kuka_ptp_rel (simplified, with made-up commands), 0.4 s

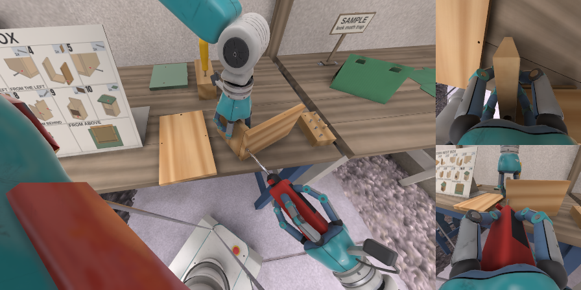R joints 23 35 -90 84 -134 -40 -60, 291 -32 912, 40 92 1, 66 -28 -69, 34, tips 0 -25 122, 23 0 122, 0 23 122, -25 0 122. L joints 66 39 -98 99 67 -62 -77, 376 167 912, 0 3 -100, 93 36 1, 17, tips 0 14 121, 16 0 122, 0 -16 123, -16 0 122. Torso joints 641. Base. Head 35 55. Camera 135 41 1224, 47 33 -82, 57 -82 0

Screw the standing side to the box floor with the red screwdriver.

R: PTP_REL {A1 0.06, A2 -0.13, A3 0.03, A4 -0.11, A5 0.03, A6 0.05, A7 0.03}
R: GRIP(19.5)
L: GRIP(1.4)
